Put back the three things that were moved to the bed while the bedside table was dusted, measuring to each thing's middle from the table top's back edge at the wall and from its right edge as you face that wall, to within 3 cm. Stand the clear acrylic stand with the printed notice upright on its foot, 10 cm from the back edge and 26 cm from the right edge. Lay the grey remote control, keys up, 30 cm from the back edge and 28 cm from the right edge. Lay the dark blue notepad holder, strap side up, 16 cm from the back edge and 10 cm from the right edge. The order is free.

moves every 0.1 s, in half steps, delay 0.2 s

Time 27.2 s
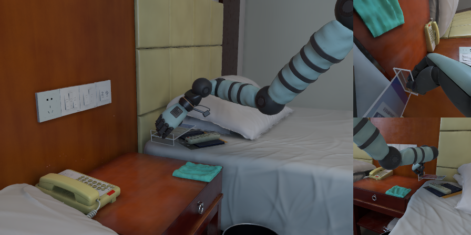C514 R484595565453573550448523418000t516538624i521553626m505552625r489547621l472548609e574554520

R503490508503534498500
R503490508502536496500
R503492508501538497500
R503492512502538499500
R505492516502536499500
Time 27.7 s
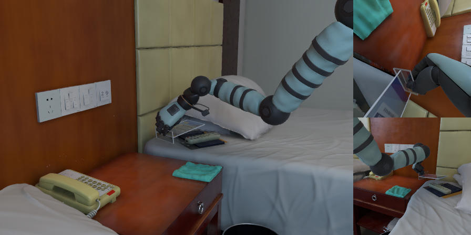C514 R485592568474573563425525439000t515538624i521553626m505552625r489547621l472548609e576560510

R507494519502536499500
R509494522502536499500
R511496526502534499500
R512496528503534501500
R515496528503534501500
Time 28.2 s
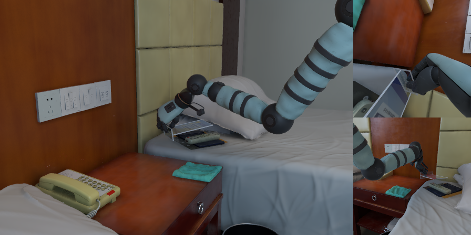C514 R489591574497573568409526468000t515538624i521553626m505552625r489547621l472548609e575564502

R515498528502534499500
R516500533502534499500
R515498535502536499500
R518500536502536499500
R519498538503536501500
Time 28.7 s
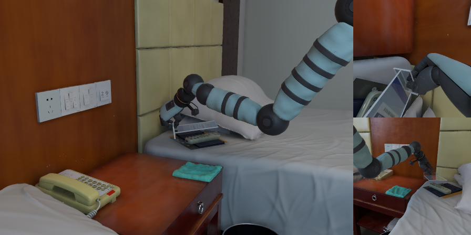C514 R493591581516573566403525497000t515538624i521553626m505552625r489547621l472548609e571564498

R520500539503538501500t501526488m500495497r500497498
R521500541503538501500
R520500544503536501500
R523500545503536501500
R526500545504536502500
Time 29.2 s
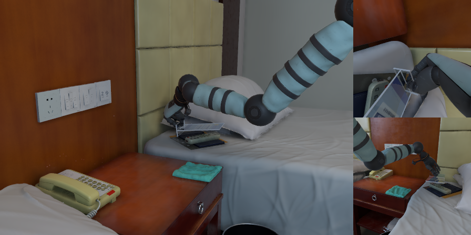C514 R500591592539573556409523534000t515538624i521553626m505552625r489547621l472548609e560555503

R527500547504536502500
R528502549504536502500
R528500549505536504500
R524506542506532506500
R520516532507526507500
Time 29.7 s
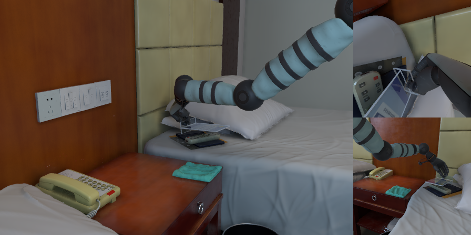C514 R509592604554573542426518564000t515538624i521553626m505552625r489548621l472548609e552544511

R514522519507516507500
R507522507508506505500
R502516499505502504500
hold
hold
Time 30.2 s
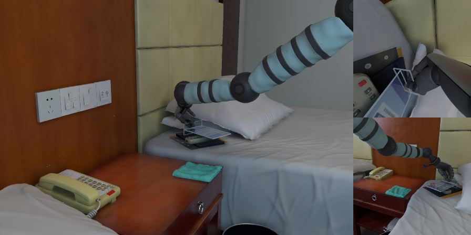C514 R512597609555574538434510575000t515538624i521553626m505552625r489548621l472548609e552542513

hold
R500500500499498498500
R500502500
R500508500
R500510500
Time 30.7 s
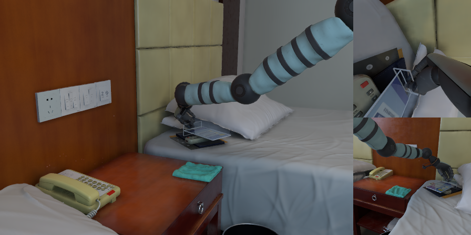C514 R512597609554574539434510574000t515538624i521553626m505552625r489548621l472548609e552542513

R500510500
R500512500
R502514499
R502498499t501526488m500496498r500498499
R503498498
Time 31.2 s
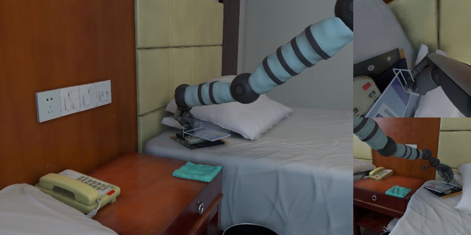C514 R511598609554574539434509574000t514538624i521552626m505552625r489547621l472548609e552542513

hold
hold
hold
hold
R502500499t500513495i499490496m500498499r500499499
Rt500501500i500499500m500499500r500500501
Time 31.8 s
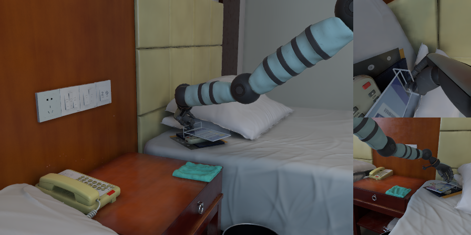C514 R512598609555574539434510574000t515538624i521553626m505552625r489548621l472548609e552542513

Rt500499500i500501500m500501500r500501500l500501500
hold
Rt500500499i500501499m500501499r500502500l500502500
Rt500500499m500502500r500502500l500502500
Rt500496500i500505500m500505500r499506500l499505500
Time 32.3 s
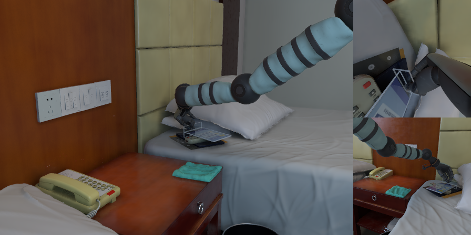C514 R512598609555574539434510574003t515536624i521555626m505554625r489549621l471549609e552542513

Rt500492500i501511499m500509500r499510500l498511501
Rt500489500i501512499m500511500r499514501l497514501
Rt500492500i501509500m500509501r499510501l498510500
Rt500497501m500506501r499510501l499506500
Rl499506500
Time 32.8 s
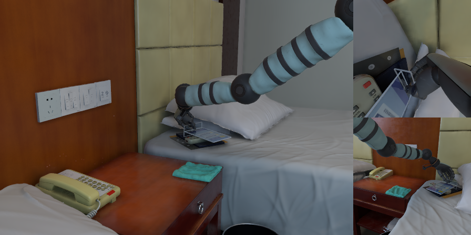C514 R512598609555574539434510574026t515525624i522567625m505566625r488563621l469563609e552542513

Rt500501500m500501500
Rr500501500
hold
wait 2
R500490500
R500476500
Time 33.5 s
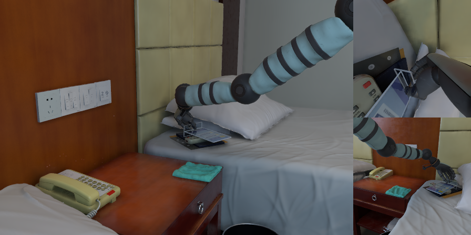C514 R512598609555574539434510574028t515525624i522568625m505568625r487569622l467569609e552542513

R502456499503500501500
R506442494504500502500
R515452483510496508500
R524470474516494514500
R536482463519492516500
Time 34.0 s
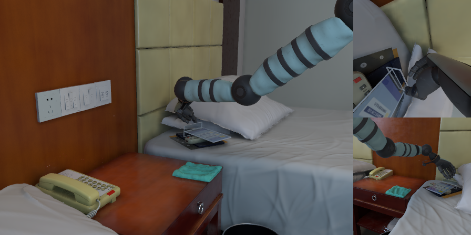C514 R512589609554574540434508574028t515525624i522568625m505568625r487569622l467569609e553544512

R538482462520490521500
R542482462520490525500
R544482461520490528500
R543486459518490529500
R541488460515490531500
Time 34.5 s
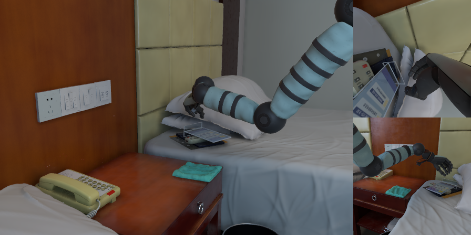C514 R522582599533574558428480567028t515525624i522568625m505568625r487569622l467569609e576568494

R542492462510490531500
R542496462507490534500
R542498462505488535500
R542500462502488534500
R541502463498488534500
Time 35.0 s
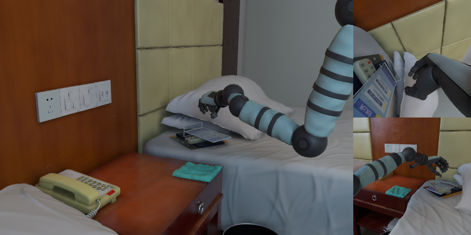C514 R532579588505573568433452557028t515525624i522568625m505568625r487569622l467569609e601578478

R539504464495488534500
R539506464492490533500
R539506464489488531500
R538506467487488529500
R532506473487490525500
